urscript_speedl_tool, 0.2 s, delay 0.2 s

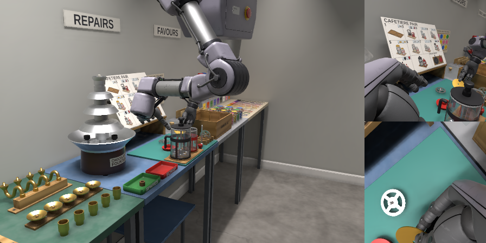R -3 415 1629, -32 48 -82, -16 82 54, 0, tips 15 40 124, 21 52 125, 5 52 125, -12 42 56, -28 40 51. L -84 271 1163, 48 68 55, 56 25 -79, 96, tips 15 10 124, 26 -103 125, 5 -104 125, -16 -104 121, -39 -101 104. Base. Camera 513, 0 23 97, 100 -1 0

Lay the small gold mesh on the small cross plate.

speedl(in_tool([0.055, 0.057, 0.023, -0.13, 0.83, 0.87]), a=5) # right
rq_move(255) # right
set_thumb([0.000, 0.000, 0.000]) # right
set_index([0.000, 0.000, 0.000]) # right
set_middle([0.000, 0.000, 0.000]) # right
set_ring([0.000, 0.000, 0.000]) # right
set_little([0.000, 0.000, 0.000]) # right
speedl(in_tool([0.000, 0.000, 0.000, 0.00, 0.00, 0.00]), a=5) # left
rq_move(0) # left
set_thumb([0.000, 0.000, 0.000]) # left
set_index([0.000, 0.000, 0.000]) # left
set_middle([0.000, 0.000, 0.000]) # left
set_ring([0.000, 0.000, 0.000]) # left
set_little([0.000, 0.000, 0.000]) # left
set_base([0.000, 0.000, 0.00])
